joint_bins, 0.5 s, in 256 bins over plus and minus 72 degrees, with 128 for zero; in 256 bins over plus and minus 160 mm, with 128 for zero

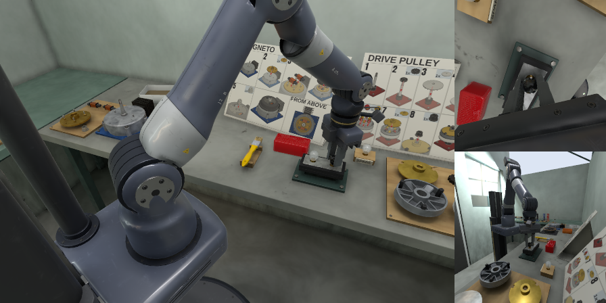R joints 21 48 79 0 53 13, 527 -180 76, 0 0 -100, -56 -83 0, 24. Torso joints 505. Base. Camera -113 -366 585, 58 54 -61, 65 -76 -5

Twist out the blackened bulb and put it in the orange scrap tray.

128 127 128 128 129 116 47 128 128 128 128
